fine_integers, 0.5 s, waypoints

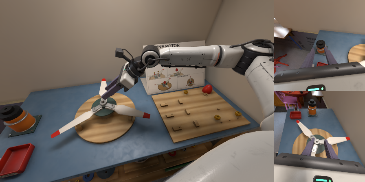R 534 -89 153, 38 61 -70, 85 -53 0, 44. L 542 304 225, 74 9 -67, 12 -99 0, 43. Base. Head -28 42. Camera 144 -39 493, 66 -35 -67, -47 -88 0
53378,-8941,15337,-22666,-12605,-9607,4367,54208,30409,22533,-28188,-1751,-12586,4324,0,0,0,-4891,7318

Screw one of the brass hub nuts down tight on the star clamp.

49923,-28202,14097,-24197,-14775,-5940,4367,54208,30364,22540,-28183,-1749,-12576,4324,5,-2,0,-4882,7317
